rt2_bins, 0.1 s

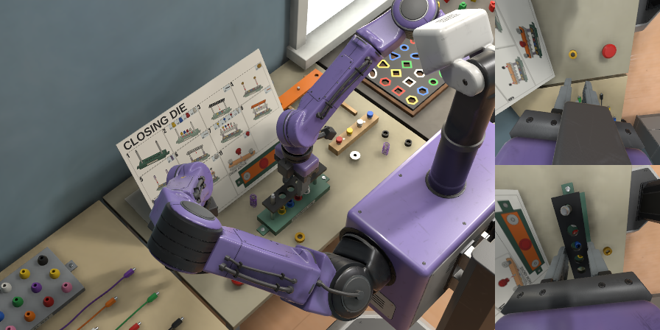R 399 -8 91, 0 0 -100, -100 0 0, 38. L 430 263 132, 0 0 -100, -94 35 0, 25. Base. Camera -234 704 1496, 43 -39 -81, -69 -72 -2

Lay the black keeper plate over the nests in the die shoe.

0 128 128 119 128 128 128 255 128 128 128 128 128 128 188 128 128 128
